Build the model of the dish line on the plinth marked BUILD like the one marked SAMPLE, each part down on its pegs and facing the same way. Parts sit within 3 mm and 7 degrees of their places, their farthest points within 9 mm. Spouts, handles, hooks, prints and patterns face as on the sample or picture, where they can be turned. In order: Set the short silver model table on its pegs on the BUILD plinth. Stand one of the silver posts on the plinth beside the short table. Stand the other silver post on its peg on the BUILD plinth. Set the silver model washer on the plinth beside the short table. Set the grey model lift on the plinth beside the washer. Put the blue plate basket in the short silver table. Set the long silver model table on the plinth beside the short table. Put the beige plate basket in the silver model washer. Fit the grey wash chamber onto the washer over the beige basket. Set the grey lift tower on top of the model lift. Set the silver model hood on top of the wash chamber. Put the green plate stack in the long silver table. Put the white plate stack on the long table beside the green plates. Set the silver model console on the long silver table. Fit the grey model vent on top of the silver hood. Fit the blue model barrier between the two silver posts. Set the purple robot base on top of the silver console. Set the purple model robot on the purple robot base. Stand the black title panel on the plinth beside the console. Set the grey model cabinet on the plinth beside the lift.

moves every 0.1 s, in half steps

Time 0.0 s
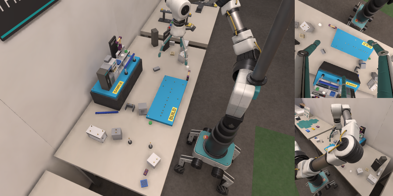C553 R536691473500600500454500411175t500404700i583548700m417548700e607631524

R502498497
R505496506
R510492524
R520500554t500506500i495497500m505497500
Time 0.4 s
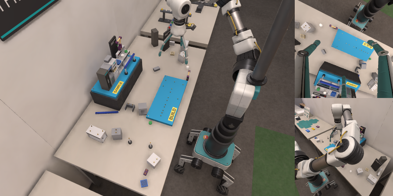C553 R536690476500600500454500411175t500404700i583548700m417548700e608632525

R530518588t500512500i490494500m510494500
R539538614500498500500t500512500i490494500m510494500
R544552630t500511500i491495500m509495500
R546558634500496500500t500511500i490495500m510495500e589566554
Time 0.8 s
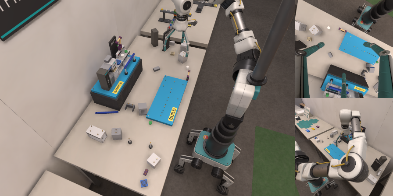C553 R542696493500600499455499411151t500419700i571541700m429541700e620640534

R548562635503496500500t500511500i491495500m509495500
R548562633503494500500t500511500i491495500m509495500
R548564633t500511500i491494500m509494500
R546566634503496500500t500511500i491494500m509494500
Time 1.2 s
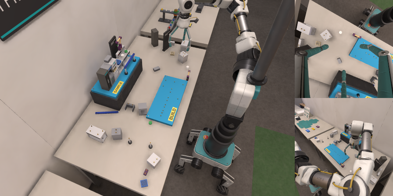C553 R552709522500600499457499410118t500436700i557533700m443533700e635652542

R546564634503494500500t500511500i490494500m510494500e572562520
R546564634t500511500i490495500m510495500e564556514
R546564634503494500500t500511500i490495500m510495500e559554510
R546564634t500511500i490494500m510494500e551548507
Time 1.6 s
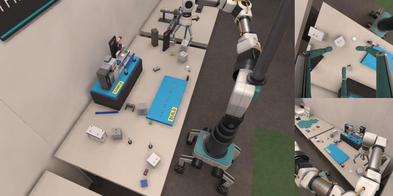C553 R560721546500600500461500408089t500450700i545526700m455526700e647663545

R546564634502496501500t500505499i494496499m506496499
R546566634502496501500t500519497i476486496m524486496
R546568634503496500500t500502500i497499500m503499500
R544568628503496500500t500511499i486492498m514492498
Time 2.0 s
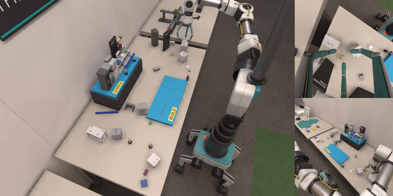C553 R568734571500600499463499407060t500462699i531518699m469518699e653670546

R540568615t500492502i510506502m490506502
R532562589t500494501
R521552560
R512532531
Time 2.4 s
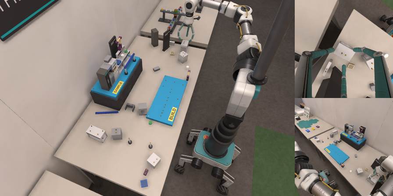C553 R573745587500600499464500407074t500456700i538522700m462522700e654674546

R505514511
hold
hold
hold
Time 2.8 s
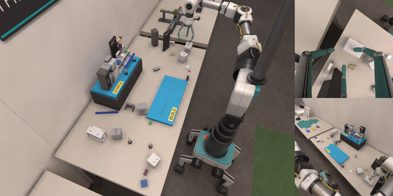C553 R574747588500600500464500407075t500456700i538522700m462522700e654675546

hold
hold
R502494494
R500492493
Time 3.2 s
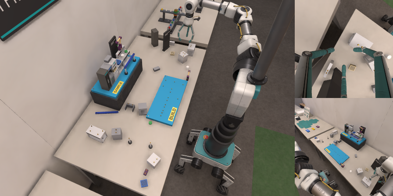C553 R574746588500600500464500407075t500456700i538522700m462522700e654675546

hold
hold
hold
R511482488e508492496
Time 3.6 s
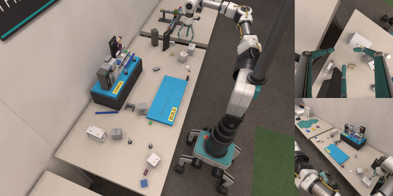C553 R574746588500600500464500407075t500456700i538522700m462522700e654675546

R525468476e522496496
R549470452500498500500
R569486431
R564512438
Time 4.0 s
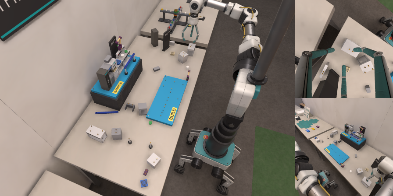C553 R582742579500600501464501407075t500456700i538522700m462522700e663677545

R543526457
R520524480
hold
R503502495498500499500
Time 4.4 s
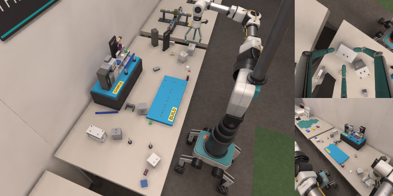C553 R586746576500600500465500407075t500456700i538522700m462522700e669682543

R501498496
hold
R500500497
R501518496
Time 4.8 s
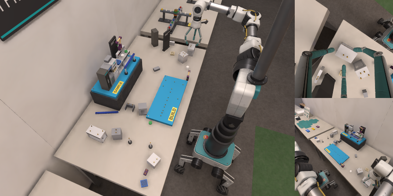C553 R586747576500600500465500407075t500456700i538522700m462522700e669681543

R499538494
R499548494
R498542496
R500526497
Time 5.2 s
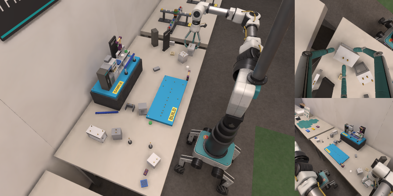C553 R586754575501600500465500407075t500456700i538522700m462522700e669683543

hold
hold
Rt500503500i497498500m503498500
Rt500509500i493496500m507496500
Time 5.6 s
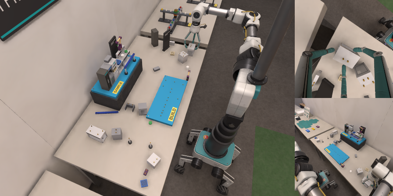C553 R586756575500600500465500407071t500458700i536521700m464521700e669683543

Rt500507500i495497500m505497500
Rt500506499i493496499m507496499
Rt500511497i484491496m515491496
Rt500518496i476486494m523486494
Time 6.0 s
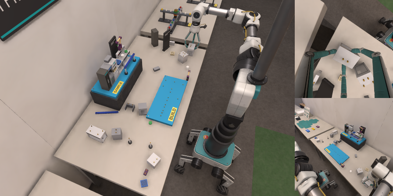C553 R586756575500600500465500407058t500466699i531518699m469518699e669683543

Rt500517496i476487494m524487494
Ri477487494
hold
hold
R501474496
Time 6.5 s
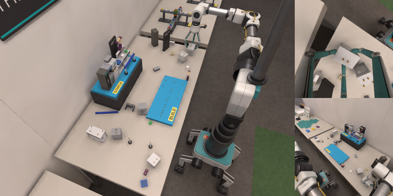C553 R586756575500600500465500407056t500467698i531517699m469517699e669683543

R500448493
R494410484
R486382468
R471372437500496500500
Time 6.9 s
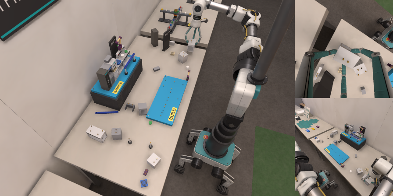C553 R585743573500600500464500407056t500467698i531517699m469517699e668681543

R458382408500488500500e469460505
R447416381500466500500e462454505
R441448369500440500500
R443480373500420500500
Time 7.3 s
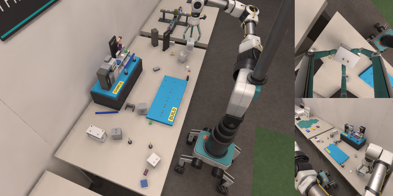C553 R575726552500600501489501401056t500467698i531517699m469517699e662673544

R448498384498410499500t500515497i477488494m524489494
R452510392498406499500
R454514396498404499500
R455514399500404500500e449476503
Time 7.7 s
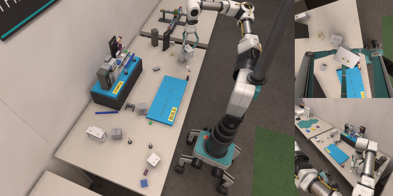C553 R566728533501600501546500411056t500467698i531517699m470518699e653669545

R455514399500404500500
R455514399499404502500i476489494
R455514399497404500500
R456514400498406499500e429478496
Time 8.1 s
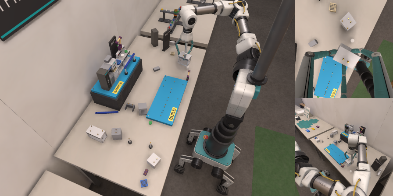C553 R557731515501600501588500453056t500468698i531518699m469518699e641664546

R455514399498406499500
R455514399500404500500
R455514399500404500500
R456514400500404500500e416486484
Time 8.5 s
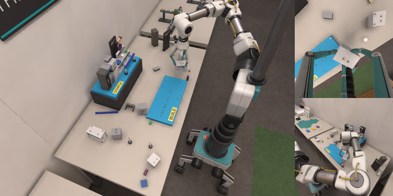C553 R550734499501600502600499503056t500468698i531518699m469518699e625660544

R455514399497404500500e412490479
R455516399498404499500e409496476
R455516399498406499500e405502471
R451518393500406500500e399500462
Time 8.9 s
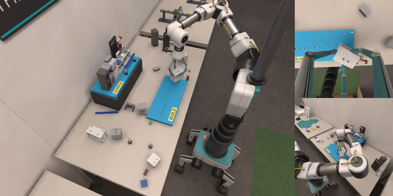C553 R540738480501600502576498564056t500468698i531518699m469518699e607657539

R448520387498408499500e393502453
R447528378498422499500
R446534380500442500500
R458536404499468502500t500514497i475489493m525489493
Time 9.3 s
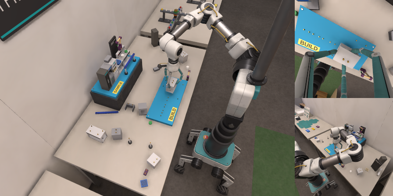C553 R531743459501600502540498591056t500468698i531518699m469518699e586658528

R472532436499486502500
R488520469
R497510488
hold
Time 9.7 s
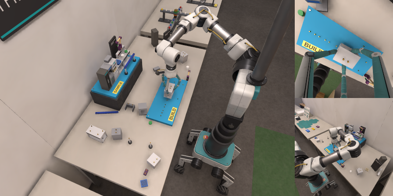C553 R528747453501600501537498593056t500468698i531518699m469518699e578660523

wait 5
R501498498
hold
hold
R502500497
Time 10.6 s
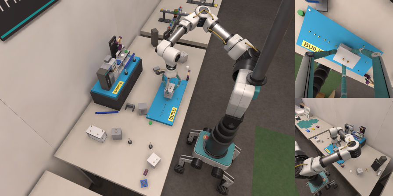C553 R528747453501600501537499593056t500468698i531518699m469518699e579660523

R504504498
R505508496502500501500
R502512497i475490493
R501512496
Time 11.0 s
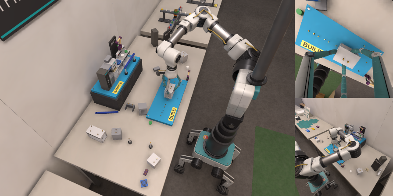C553 R528749453500600502537498593056t500468698i530518699m469518699e578661523

R501512496
R501512498
R501514498
R501512498
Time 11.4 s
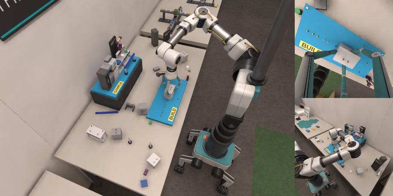C553 R528751453500600502537498593056t500468698i530518699m469518699e578662523

hold
R501506498
Ri474489493m526490493
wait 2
R501502498t500507499i486494497m514495497
R501500498t500501500i499499500m501499500
Rt500499500i501500500m499500500
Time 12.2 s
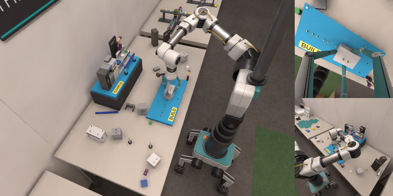C553 R528751453500600502538498593058t500467698i531519699m469519699e578662523

R501498498t500498500i501501500m499500500
R501486498t500498500i501501500m499501500
R501470498t500498500i501502500m498502500e510482503
R501452498t500492500i506504500m494504500
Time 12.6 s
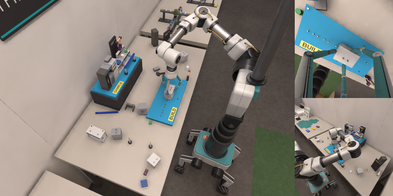C553 R528750453500600502537498593062t500465698i533520699m466519699e578661523

R502440497i505502500
R500444497t500494501m497501500
R502456497
R500474497
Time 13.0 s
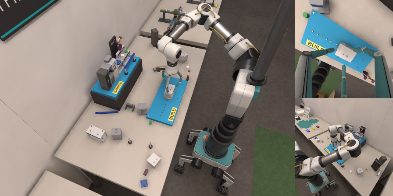C553 R528740453500600502537499593075t500456699i538522699m462522699e580657523

hold
hold
hold
R502498497
B501506504
